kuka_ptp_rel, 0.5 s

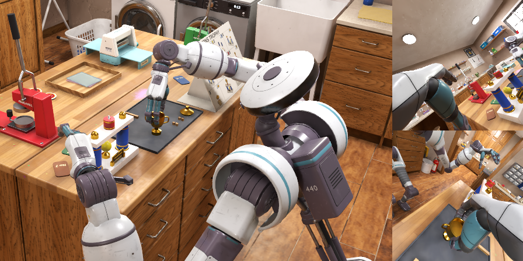R joints 121 46 -70 99 118 -84 -53, 691 -118 85, 1 0 -100, -31 95 0, 51, tips 21 23 153, 34 94 155, 9 94 154. L joints 39 46 48 134 85 -67 -5, 565 430 222, 69 -31 -66, -60 28 -75, 119, tips 21 14 152, 30 -130 154, 6 -130 154. Torso joints 278. Base. Camera -403 1302 1081, 47 -73 -51, -81 -58 8

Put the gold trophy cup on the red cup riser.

R: PTP_REL {A1 1.34, A2 -0.17, A3 0.00, A4 -0.35, A5 0.90, A6 -0.68, A7 0.52}
R: GRIP(34.9)
R: SET_thumb({thumb_x -0.6, thumb_y 3.0, thumb_z -0.8})
R: SET_index({index_x 0.5, index_y -3.7, index_z -0.5})
R: SET_middle({middle_x -0.1, middle_y -3.8, middle_z -0.7})
L: PTP_REL {A1 -0.13, A2 -0.18, A3 0.12, A4 0.04, A5 0.04, A6 -0.05, A7 -0.15}
SET_torso({t1 1.1})
